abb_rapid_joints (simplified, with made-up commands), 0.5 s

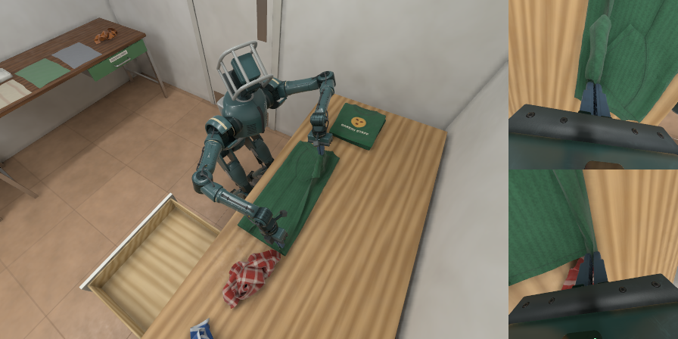R joints 104 58 -107 72 96 -61 -85, 614 -422 872, 44 6 -90, 89 12 44, 4. L joints 115 25 -100 97 97 -85 -12, 493 73 953, 27 3 -96, -95 -13 -28, 3. Torso joints 257. Base. Camera 759 -712 1902, -40 41 -82, 75 66 -4
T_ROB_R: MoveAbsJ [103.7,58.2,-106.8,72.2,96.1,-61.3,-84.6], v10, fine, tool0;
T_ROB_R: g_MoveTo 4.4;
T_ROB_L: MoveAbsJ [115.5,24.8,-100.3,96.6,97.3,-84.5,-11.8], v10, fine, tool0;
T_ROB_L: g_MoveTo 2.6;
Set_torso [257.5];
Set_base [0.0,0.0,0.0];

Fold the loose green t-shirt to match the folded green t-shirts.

T_ROB_R: MoveAbsJ [102.7,64.9,-107.2,81.6,91.7,-54.5,-80.8], v80, fine, tool0;
T_ROB_R: g_MoveTo 2.2;
T_ROB_L: MoveAbsJ [114.4,26.3,-102.6,108.6,95.1,-81.2,-1.4], v150, fine, tool0;
T_ROB_L: g_MoveTo 1.2;
Set_base [-0.1,0.1,0.0];
